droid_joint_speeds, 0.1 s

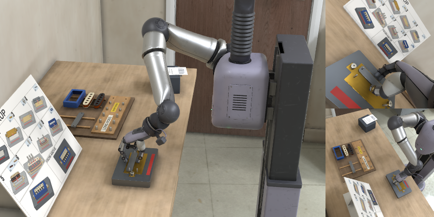R joints 117 -6 64 117 67 77 -48, 366 139 889, 8 1 -100, 100 -5 7, 23, tips 13 22 104, 20 57 106, 5 57 105, -8 34 55. Torso joints 737. Base. Camera 120 1548 1809, 9 -88 -46, -99 -11 1

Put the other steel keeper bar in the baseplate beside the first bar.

[0.20, 0.16, 0.22, 0.06, 0.24, 0.05, -0.21, 0.69, 0.006, -0.022, 0.000, 0.000, 0.019, -0.010, 0.000, 0.019, 0.000, 0.000, 0.000, 0.000, 0.000, 0.000, 0.000, 0.00]
